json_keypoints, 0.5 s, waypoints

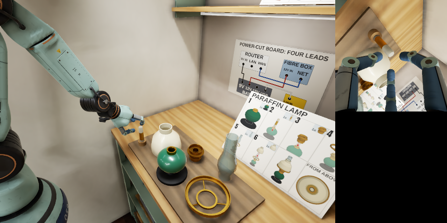R 389 175 146, 55 36 -75, 63 40 66, 40, tips 0 -28 146, 24 13 146, -24 13 146. Camera 266 -525 613, 32 80 -50, 92 -39 -2
{"arm": {"points": [322.8, 132.1, 236.3, 370.5, 163.4, 126.6, 408.1, 187.5, 166.0], "thumb": [0.0, -27.8, 146.1], "index": [24.3, 13.5, 146.3], "middle": [-24.3, 13.5, 146.3]}}

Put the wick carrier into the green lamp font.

{"arm": {"points": [344.6, 131.1, 191.7, 388.7, 169.3, 82.6, 422.2, 198.6, 123.0], "thumb": [0.0, -28.9, 146.4], "index": [24.6, 13.6, 146.4], "middle": [-24.7, 13.6, 146.4]}}
